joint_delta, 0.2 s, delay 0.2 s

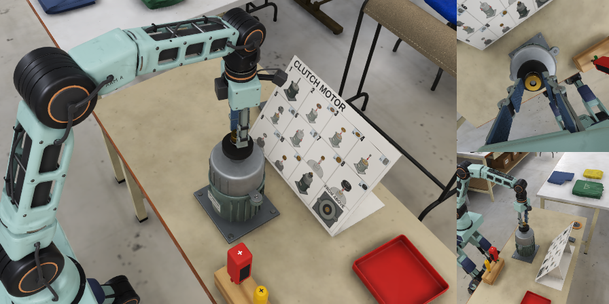R joints -9 22 -3 84 2 74 23, 538 61 318, 0 0 -100, -29 -96 0, 42. Torso joints 306. Base. Camera 141 -516 1130, 33 52 -79, 84 -54 0

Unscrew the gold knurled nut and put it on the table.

R437505414497535506990500
